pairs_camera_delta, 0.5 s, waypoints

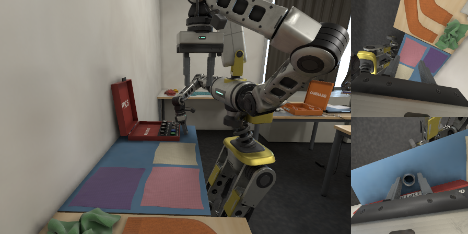R 67 95 1268, 25 94 24, -13 28 -95, 41. L 61 -95 516, 0 96 28, -99 4 -14, 50. Base. Camera 466, 0 -96 -28

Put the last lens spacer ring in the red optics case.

R: grip=-16 | L: position x=+0 y=+1 z=+1 rotation rx=-0.1 ry=+0.4 rz=+0.4 | base forward=+0 left=+0 turn_left=+0.0
